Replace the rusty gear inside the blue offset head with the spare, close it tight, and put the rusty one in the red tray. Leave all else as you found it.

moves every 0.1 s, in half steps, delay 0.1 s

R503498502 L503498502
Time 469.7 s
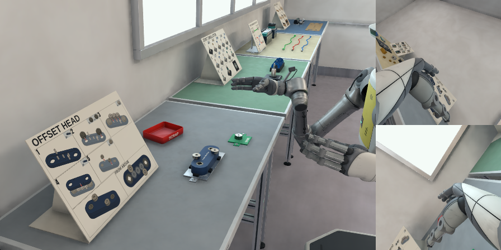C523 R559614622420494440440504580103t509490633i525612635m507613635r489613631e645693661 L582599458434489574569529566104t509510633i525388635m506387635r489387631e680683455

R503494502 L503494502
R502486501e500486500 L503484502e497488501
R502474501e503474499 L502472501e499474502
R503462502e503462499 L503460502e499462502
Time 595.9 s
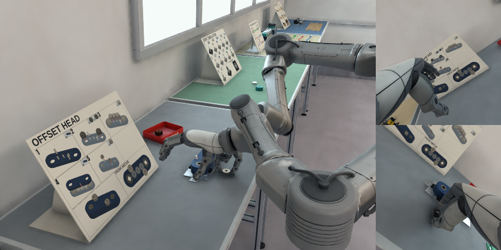C523 R533660528498600501404498528012t515530634i516570636m507547580r489543571e586573597 L497625474454587516582549471084t510499634i525399635m507399636r489398631e553588371

Rt501514496i502487496
Rt501514496i502487496m500500497r500500497
Rt501513497m500500497r500500497
Rt501513497m500500497r500500497
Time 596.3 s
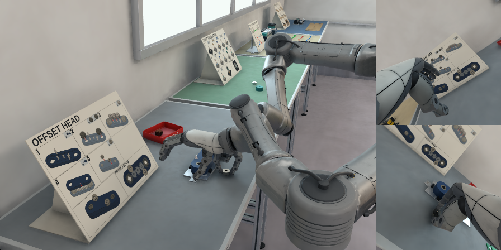C523 R533660528498600501404498528010t516532634i517569635m507547576r489543568e586573597 L497625474454587516582549471084t510499634i525399635m507399636r489398631e553588371

Rt501513497m500500497r500501497
Rt501513496i501487496m500500497r500501497
R503484502t501513496m500500497r500501497
R503456502500496500500t501513496m500500497r500501497e504462505
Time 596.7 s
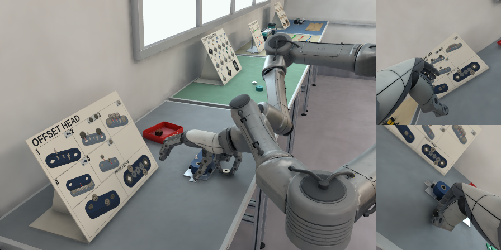C523 R533659528498600501404498528010t515532634i516569635m507547571r489544563e587572597 L497625474454587516582549471084t510499634i525399635m507399636r489398631e553588371

R491436506500492500500t501513496m500500497e510448511
R470430515500490500500t501513497m500501497r500501498e513444513
R448446527500490500500t501513497r500501499e513456510
R427474535499490502500t501513497r500501499e508476507
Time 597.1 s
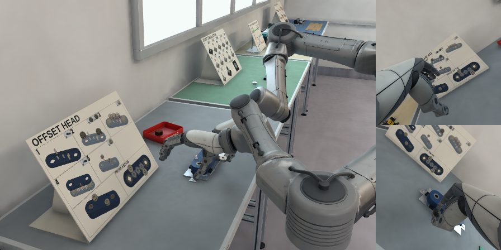C523 R527646531498600501402498522010t515532634i516569635m507548568r489546561e589561600 L497624473454587516582549471084t510499634i525399635m507399636r489398631e553588371

R423498538499492502500t501513496
R429502536499494502500t501513496
R446506528499494502500t501513496
R465508519t500513496
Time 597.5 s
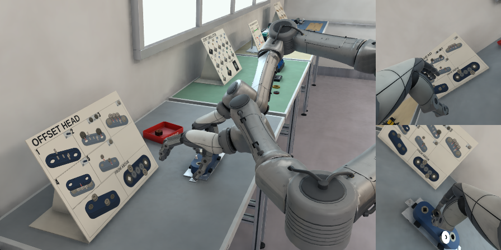C523 R512646538498600500401498517010t515532634i516569635m507548568r489546560e589561600 L497625474454587516582549471084t510499634i525399635m507399636r489398631e553588371

R482508510t500513497
R494504506t500513497
Rt500513497
Rt500513496
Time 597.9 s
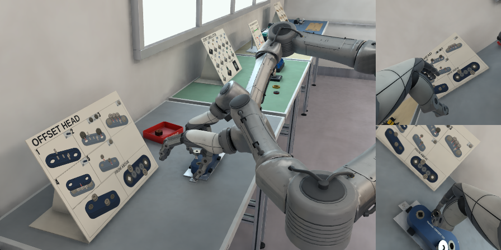C523 R508647539497600500401497516011t515532634i516569635m507548568r489546560e589563599 L497625474454587516582549471084t510499634i525399635m507399636r489398631e553588371

Rt500513496
Rt500513496
Rt500513496
R502498501t500513496
Rt500513497
R503498499500498500500t500513497
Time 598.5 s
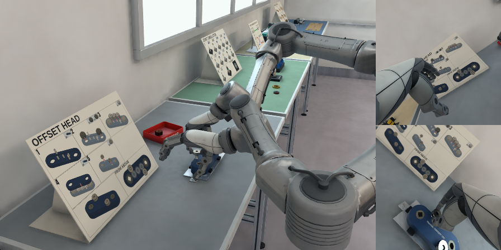C523 R508647539497600500401497516010t515532634i516569635m507548568r489546560e589563599 L497625474454587516582549471084t510499634i525399635m507399636r489398631e553588371

R501500498t500513497
R501502498t500513496
R500506500t500513496
R502506501500506500500t500513496
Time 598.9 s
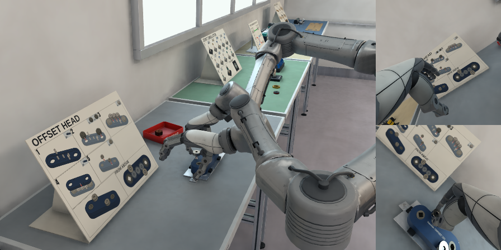C523 R508648539497600500401497515011t515532634i516569635m507548568r489546560e588563599 L497625474454587516582549471084t510499634i525399635m507399636r489398631e553588371

R503506502500516500500t500513496e487504483
R503504499500536500500t500513497
R503500499500562500500t500513497
R502500501503582499500t500513496e458514435
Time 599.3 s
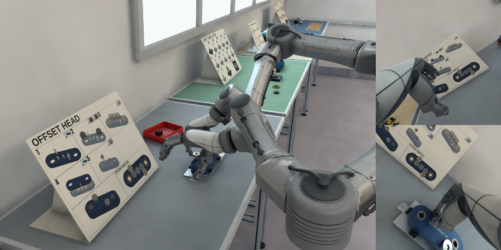C523 R508650539498600500406498535011t515531634i516569635m507548568r489546560e585565594 L497625474454587516582549471084t510499634i525399635m507399636r489398631e553588371

R502500501503592499500t500513496
R503498499503590499500t500513496e460518424
R503498499503580499500t500514496
R503498499503556499500t500513497
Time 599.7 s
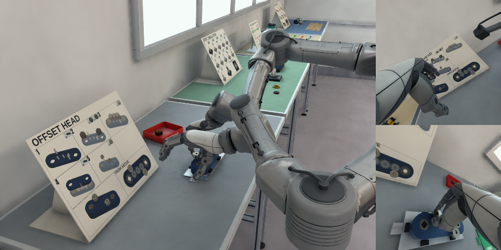C523 R508650539499600502447498585011t515531634i516569635m507548568r489546560e576569579 L497625473454587516582549471084t510499634i525399635m507399636r489398631e553589371

R504498500503526499500t500513497
Rt500513497
R504498500500500500500t500513496i502487496
Rt500513496
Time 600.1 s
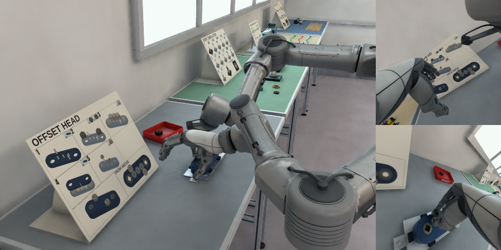C523 R508650539499600503463497593011t515532634i516569635m507548568r489546560e575570576 L497625474454587516582549471084t510499634i525399635m507399636r489398631e553588371

Rt500506498i501493498
R502498501500502500500t500499500i500499500
Ri500501500
Rt500499500
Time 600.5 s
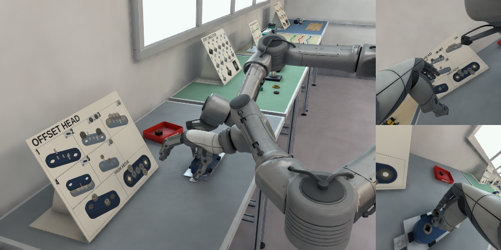C523 R508650539500600503464497593013t515530634i516571635m507548568r489546560e575570576 L497625474454587516582549471084t510499634i525399635m507399636r489398631e553588371

Rt500499500
Ri500501500
R514498497t500498500
R532498489500496500500t500499500i500501500
R528498500500494500500e504492509
R502498527500496500500
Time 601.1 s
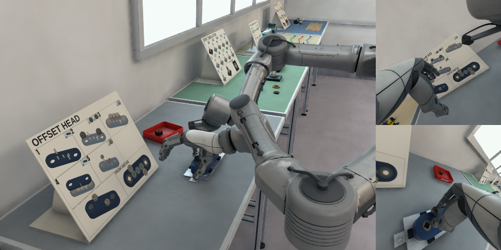C523 R511650538499600503463497593017t515529634i516576636m507548568r489546560e575570577 L497625474454587516582549471084t510499634i525399635m507399636r489398631e553588371

R475498529500496500500i501496499
R457500509500496500500t500499500i500499500m500499504r500499504
R465498484499496502500t500501500i500501500m500499506r500498505
R497498463499496502500t501507499
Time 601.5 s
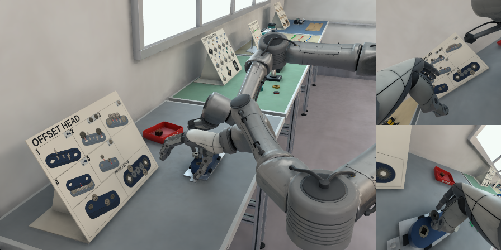C523 R506650541500600503459497591021t514522634i516572635m507548570r489546562e575570576 L497625474454587516582549471084t510499634i525399635m507399636r489398631e553588371

R529498468t501506499
R550496495500496500500t500502500m500500502r500499503
R542498523500496500500t500500501m500500504r500499503e514490534
R510500541500496500500i500492499e513492529
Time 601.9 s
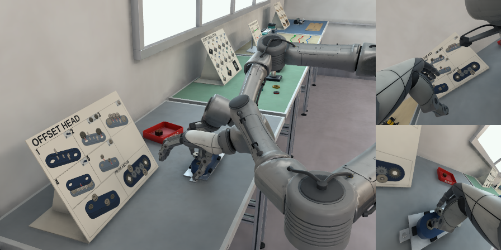C523 R511650537499600503456497590018t515529634i516580636m507547574r489544566e576569579 L497625474454587516582549471084t510499634i525399635m507399636r489398631e553588371

R476498532500496500500t500499500i500494499
R453498504i500499500m500500502r500500502
R465498476500496500500
R498498461t501507499
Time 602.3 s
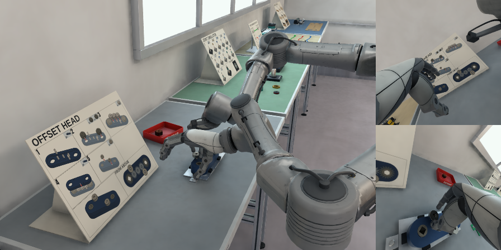C523 R507650541499600502454498589022t514521635i516573635m507547577r489543568e576569579 L497624474454587516582549471084t510499634i525399635m507399636r489398631e553588371

R531498472499496502500t501505499
R551496501499496502500t500501500i500501500m499500501r500500501e511490525
R540498527500496500500
R508500540i499493499
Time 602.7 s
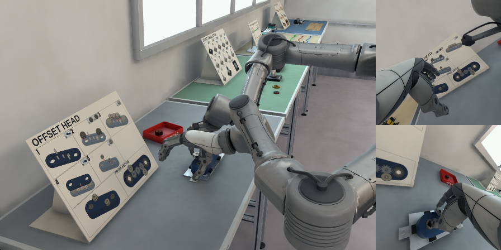C523 R510650537498600502451497587019t515528634i517580636m507547578r489543570e576568579 L497625473454587516582549471084t510499634i525399635m507399636r489398631e553588371

R475500529500496500500i500494499m500500501
R454498503500496500500i500498500
R467498478500496500500
R500500462t501507499
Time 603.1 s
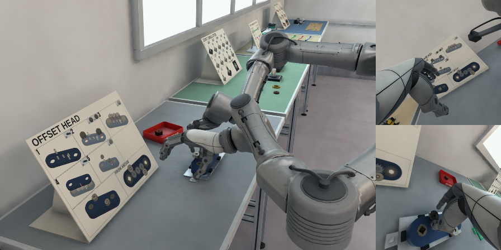C523 R507650541499600502449497586022t514521635i517573635m507547579r489543570e577569580 L497624474454587516582549471084t510499634i525399635m507399636r489398631e553588371

R533498473500496500500t501506499e499496497
R552496499t500501500r500500501e510490522
R537498527500496500500i499499500e516492535
R506498541500496500500i499492499e512498526
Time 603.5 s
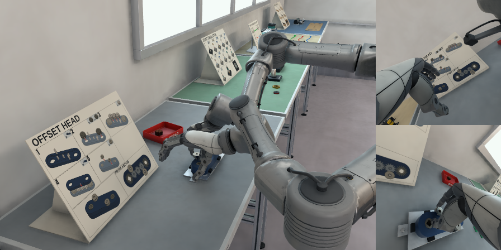C523 R511650537499600503446497584019t515528634i516580636m507547580r489543571e578567582 L497625474454587516582549471084t510499634i525399635m507399636r489398631e553588371

R473500528500496500500i500494499e503504507
R453500500i500498500e488510477
R469498474500496500500e485508467
R504498463t501507499i500501500e490504478
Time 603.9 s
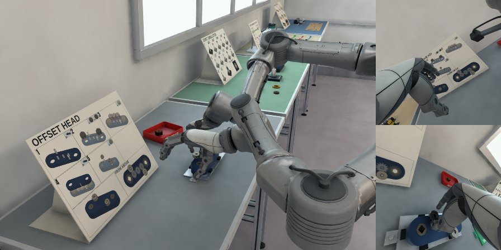C523 R506650541499600502444498583022t514521635i516573635m507547580r489543571e577568581 L497624474454587516582549471084t510499634i525399635m507399636r489398631e553588371

R534498474499496502500t501506499e500500500
R551496505499496502500t500501500e512492526
R537498532500496500500e515498533
R503500542i499493499e512502523
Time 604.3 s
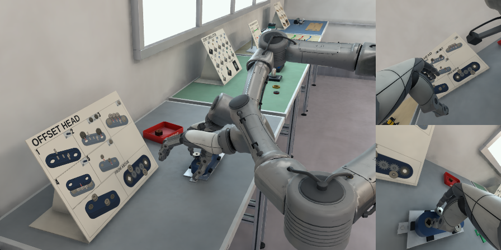C523 R510650537498600502441497581019t515528634i517581636m507547580r489543571e577567582 L497625473454587516582549471084t510499634i525399635m507399636r489398631e553588371

R470498526498496499500i500495499
R454498495500496500500i500498500
R471498471500496500500
R505498461t501507499i500501500
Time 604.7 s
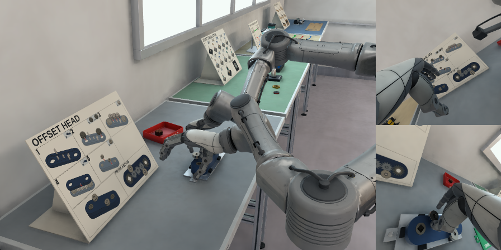C523 R506650541499600502439498579023t514521635i516574635m507547580r489543571e578568583 L497624474454587516582549471084t510499634i525399635m507399636r489398631e553588371

R535498477501496503500t501506499i499500500
R551498508t500501500
R545498523500498500500i500499500e515492530
R527500514i500493499e505494510
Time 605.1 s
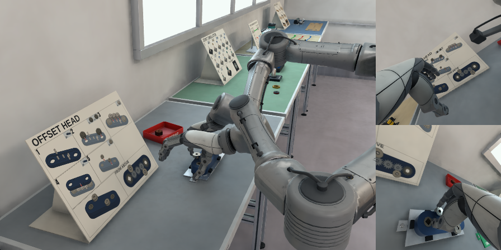C523 R510650537498600503437496577019t515528634i516581636m507547580r489543571e578568583 L497625473454587516582549471084t510499634i525399635m507399636r489398631e553588371

Ri501492499
Ri500493499
hold
R492498509498498499500i501493499
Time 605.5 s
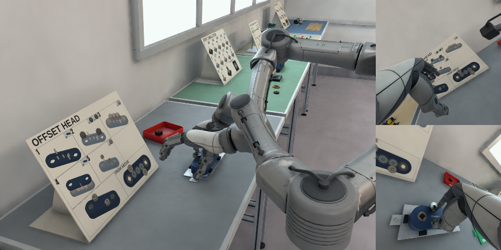C523 R513650539498600503437497577018t515527634i515576636m507547580r489543571e579566585 L497625474454587516582549471084t510499634i525399635m507399636r489398631e553588371

R476498528
R463498522500496500500
R456498495i500501500
R473498472499496502500i499503500
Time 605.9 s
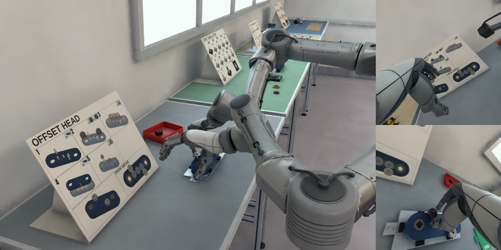C523 R509650542499600502435498576017t514525635i517571635m507547580r489543571e579567586 L497625474454587516582549471084t510499634i525399635m507399636r489398631e553588371

R508498463501496503500t501507499e491500480
R539498479t501506499e500496500
R550498510499498502500t500501499i500501500e515494530
R533498534498496499500i500498500
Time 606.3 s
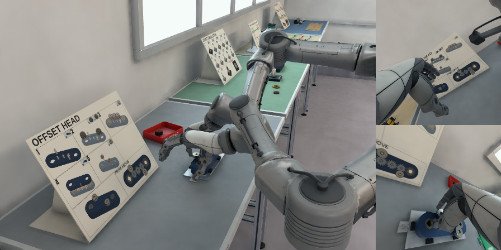C523 R508650536498600503433497574017t515528634i516576635m507547580r489543571e578567582 L497625473454587516583549472084t510499634i525399635m507399636r489398631e553588371

R498500541t500499500i500493499
R468498522500496500500i500495500
R454500491i500499500
R473500467500496500500
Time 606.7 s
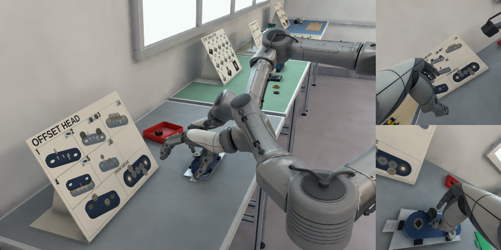C523 R507650542499600502431497572021t514523634i516574636m507547580r489543571e579567585 L497624474454587516582549471084t510499634i525399635m507399636r489398631e553588371

R509498461e488500477
R539498482499498502500t501506500e502492504
R551496512499496502500t500501500
R530498535500496500500
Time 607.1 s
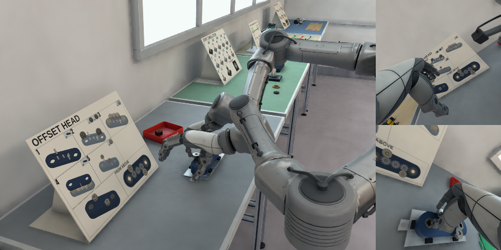C523 R508650536498600502429497571017t515527634i517576636m507547580r489543571e578567584 L497625473454587516583549472084t510499634i525399635m507399636r489398631e553588371

R496500542i499492499
R466498521500498500500i500494499
R455498489500496500500i500498500
R476500467500496500500i500500499
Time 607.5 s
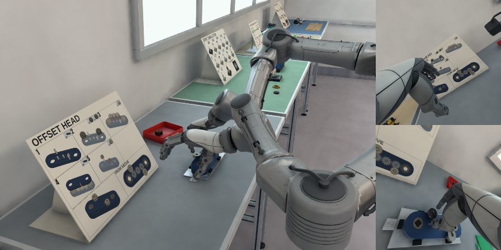C523 R507650542498600502427498569021t514522635i516574635m507547580r489543571e580567586 L497624474454587516582549471084t510499634i525399635m507399636r489398631e553588371

R513498463t501508499i500501500e489500479
R539498482500498500500t501506499e502490504
R550498514499496502500t500501500
R529498537500496500500
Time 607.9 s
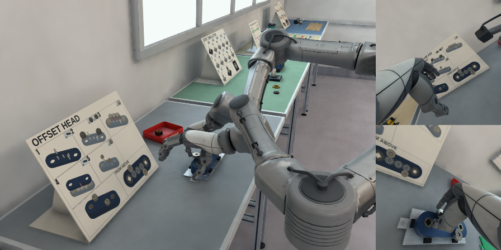C523 R508650536498600502426498567017t515528634i517576635m507547580r489543571e579566585 L497625473454587516583549472084t510499634i525399635m507399636r489398631e553588371

R494500541500496500500i499492499
R465498519500496500500
R456500487i500498500
R477498465500498500500e479504461
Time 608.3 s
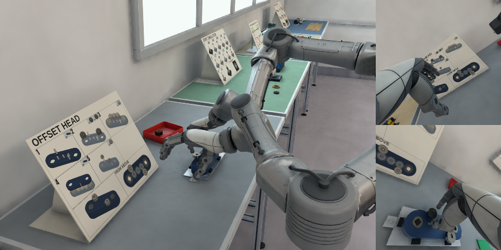C523 R508650542498600502424497565018t514526634i516574635m507547580r489543571e581566589 L497624474454587516582549471084t510499634i525399635m507399636r489398631e553588371

R514498462500496500500t501508499i500501500
R541498483t501507499
R550498518499498502500t500502500
R528498538500496500500t500499500i500498500
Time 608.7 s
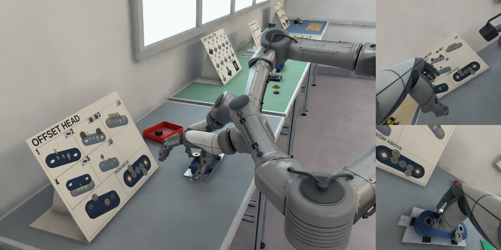C523 R510650536498600502422497563018t515528634i517579636m507547580r489543571e581566588 L497625473454587516583549472084t510499634i525399635m507399636r489398631e553588371

R492500540i500492499
R464498518500498500500i500493499e493502489
R457498483500496500500i500498500e480506467
R480498464i499500500e482504468
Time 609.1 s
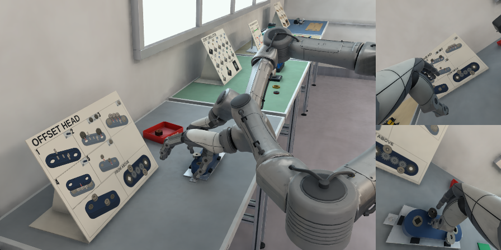C523 R507650542499600502421498561021t514522635i517573635m507547580r489543571e581566588 L497624474454587516582549471084t510499634i525399635m507399636r489398631e553588371

R516500463499498502500t501508499
R542498485499496502500t501506499i500501500
R547496519t500502500
R526498539500496500500
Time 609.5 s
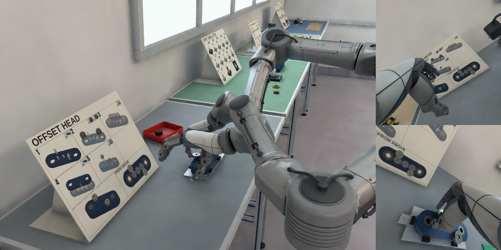C523 R510650536498600502419497558018t515528634i517579636m507547580r489543571e582566590 L497625473454587516582549472084t510499634i525399635m507399636r489398631e553588371

R491500539t500499500i499493499
R465500516500498500500t500499500i500494499e493502489
R458500481500496500500i500498500
R481498463500496500500
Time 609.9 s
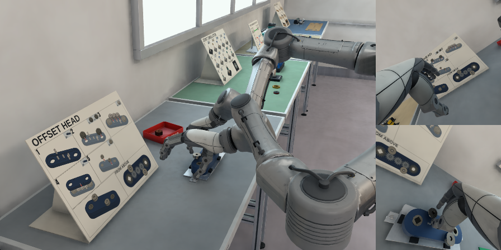C523 R508650542498600502418497557018t514526634i516574635m507547580r489543571e583566591 L497624474454587516582549471084t510499634i525399635m507399636r489398631e553588371

R516498465500498500500t501507499
R542498488499498502500t501506500
R548496522499496502500t500502500
R538498534i499499499e519492530
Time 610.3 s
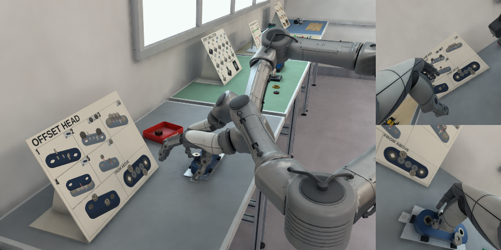C523 R509650536498600502416497555017t515527634i517575636m507547580r489543571e581566589 L497625473454587516583549472084t510499634i525399635m507399636r489398631e553588371

Rt500499500
Ri500492498
R504500498i501493499
Ri501492499
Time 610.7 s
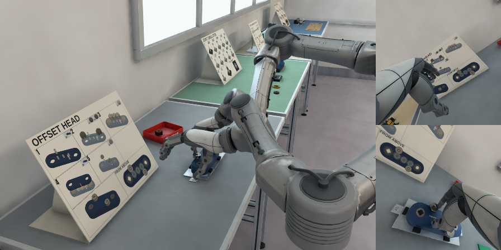C523 R513650540498600501416497554018t515528634i515578636m507547580r489543571e584565593 L497625474454587516582549471084t510499634i525399635m507399636r489398631e553588371

R491498506500498500500i501492499
R469498516i501491499
R458498507500498500500
R460500481500496500500i500501500
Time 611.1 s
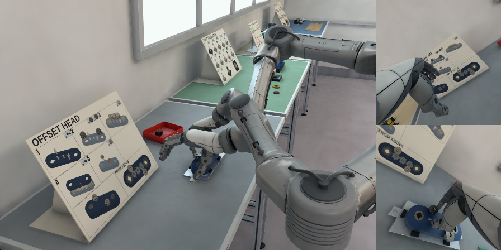C523 R510650542498600502415497553015t515527634i516571635m507547580r489543571e584565593 L497625474454587516582549471084t510499634i525399635m507399636r489398631e553588371

R484498465i500504501
R519498465499498502500t501508499e490498482
R542498488499498502500t501506499
R547498524500496500500t500501500
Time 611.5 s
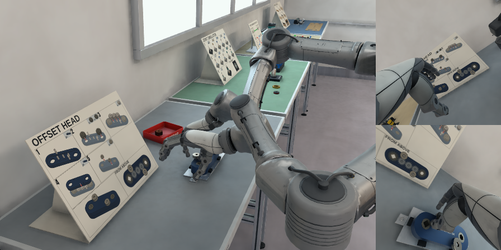C523 R507651536498600501414498551017t515526634i517573635m507547580r489543571e581566588 L497625473454587516582549471084t510499634i525399635m507399636r489398631e553588371

R522500541
R488500539500498500500
R464498513500498500500i499493499
R460500478500498500500i499498500
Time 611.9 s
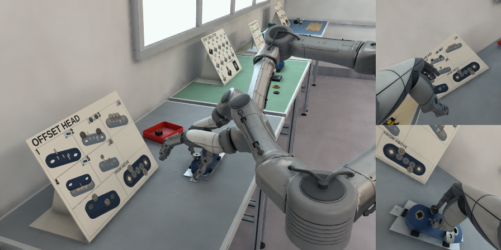C523 R510650542498600502413497549017t515527634i517575636m507547580r489543571e585565594 L497624474454587516582549471084t510499634i525399635m507399636r489398631e553588371

R483498462500496500500i499500500e478504463
R521498466t501507499i500501500e492494486
R543498491499498502500t501506499
R544496527499498502500t500501500
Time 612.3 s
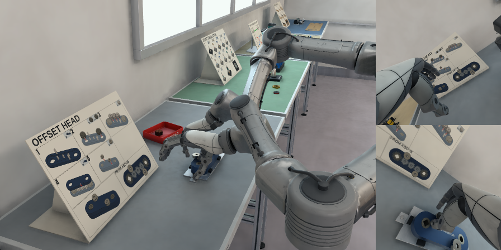C523 R507651536499600501412498547018t515526634i516574636m507547580r489543571e582565589 L497625473454587516583549472084t510499634i525399635m507399636r489398631e553588371

R521498543500496500500
R484500537i500492499
R462500509500498500500i500493499
R462500474500498500500i500498500e477506465
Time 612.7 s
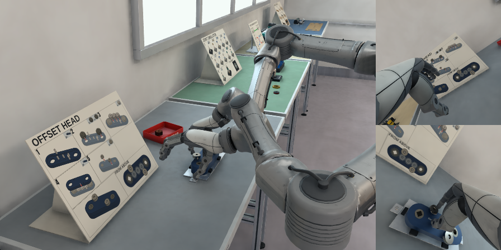C523 R510650542498600501411497545017t515527634i516575636m507547580r489543571e585565595 L497624474454587516582549471084t510499634i525399635m507399636r489398631e553588371

R486498461500498500500e479502466
R521498466500498500500t501507499i500501500e493498489
R545498492499496502500t501506499
R543496529t501502500
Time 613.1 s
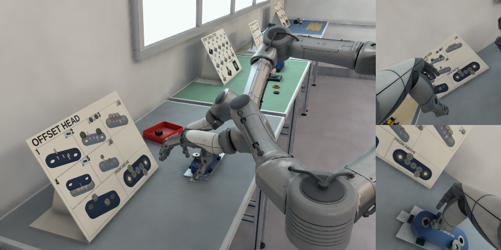C523 R507651536499600501410498543018t515526635i516574636m507547580r489543571e582565590 L497625473454587516583549472084t510499634i525399635m507399636r489398631e553588371

R519498542500498500500t500500499
R483502536501498498500t500499500i499492499
R462500509500498500500i500493499
R461498472500496500500i500498499e474504461
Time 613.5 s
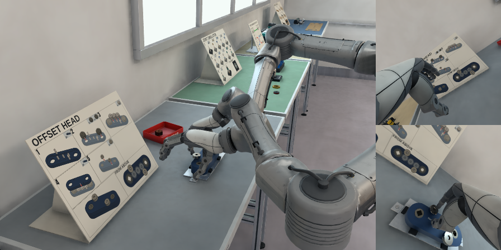C523 R508651543498600501409497541017t515527634i516575636m507547580r489543571e585566595 L497624474454587516582549471084t510499634i525399635m507399636r489398631e553588371

R487498459
R524498465499498502500t502508499i500501500
R544498494499498502500t501507499
R542498530500496500500t500502500
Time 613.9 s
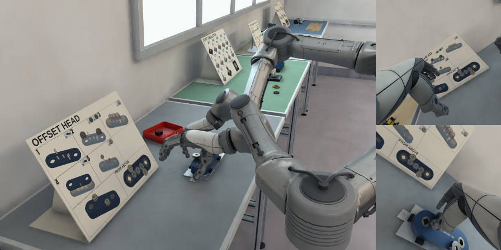C523 R507651536498600501408498539017t515526634i517573635m507547580r489543571e583565591 L497625473454587516582549472084t510499634i525399635m507399636r489398631e553588371

R516498543
R483500536498498499500t500499500i499493499e506498509
R461498507500498500500t500499500i500493499e486498480
R464498471500498500500i500498500
